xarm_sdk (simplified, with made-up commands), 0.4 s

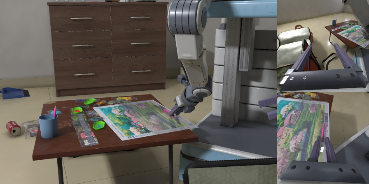R 276 -324 17, -47 -62 -64, -80 60 1, 17. L 582 62 182, 37 -87 -33, -92 -39 1, 80. Camera 1340 159 411, -82 -51 -25, -52 85 -1
right.set_servo_cartesian([276.0, -324.0, 17.1, 179.3, -50.6, -126.2])
right.set_gripper_position(183)
left.set_servo_cartesian([581.7, 62.3, 182.1, 177.6, -70.6, -64.6])
left.set_gripper_position(850)

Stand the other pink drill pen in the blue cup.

right.set_servo_cartesian([276.6, -324.6, 16.6, 179.4, -50.5, -126.2])
right.set_gripper_position(140)
